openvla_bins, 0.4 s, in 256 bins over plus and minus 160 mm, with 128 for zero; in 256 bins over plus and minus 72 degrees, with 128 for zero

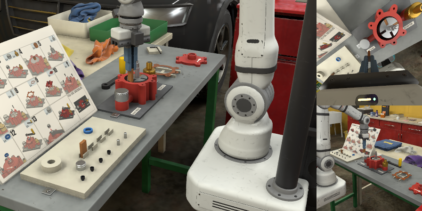R -84 -120 1195, -3 90 43, 79 -25 56, 7. Camera 558, 1 -90 -44

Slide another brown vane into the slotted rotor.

151 104 187 129 96 112 0
